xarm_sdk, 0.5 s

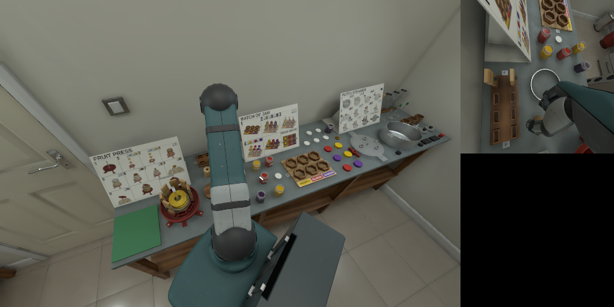R 472 -384 177, 59 12 -80, -79 -14 -60, 5, tips 15 34 124, 23 52 76, 5 55 80. Base. Head -53 49. Camera -13 110 902, 40 -53 -75, -80 -60 0
arm.set_servo_cartesian([471.9, -383.5, 177.3, -143.3, 0.4, -79.4])
arm.set_gripper_position(44)
arm.move_thumb(15.1, 33.7, 124.2)
arm.move_index(22.8, 52.3, 76.5)
arm.move_middle(5.0, 55.0, 80.3)
base.move(0.0, 0.0, 0.0)
head.move(-53.1, 48.9)

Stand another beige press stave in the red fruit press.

arm.set_servo_cartesian([463.2, -486.5, 155.8, -143.2, 0.1, -119.0])
arm.set_gripper_position(42)
arm.move_thumb(15.2, 33.8, 124.2)
arm.move_index(22.8, 53.1, 76.5)
arm.move_middle(5.0, 55.1, 80.3)
head.move(-53.0, 48.9)
